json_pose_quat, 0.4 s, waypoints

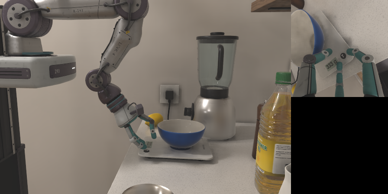R 393 19 53, 60 3 -80, -77 -24 -59, 38, tips 0 -26 123, 22 13 123, -22 13 123. Camera 478 -724 329, -11 98 -19, 99 12 0
{"arm": {"position": [0.393, 0.019, 0.053], "rotation": [0.207, -0.751, 0.580, -0.240], "gripper": 0.038, "thumb": [0.000, -0.026, 0.123], "index": [0.022, 0.013, 0.123], "middle": [-0.022, 0.013, 0.123]}}

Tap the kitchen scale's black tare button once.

{"arm": {"position": [0.392, 0.019, 0.052], "rotation": [0.203, -0.752, 0.581, -0.237], "index": [0.022, 0.013, 0.122], "middle": [-0.022, 0.012, 0.122]}}
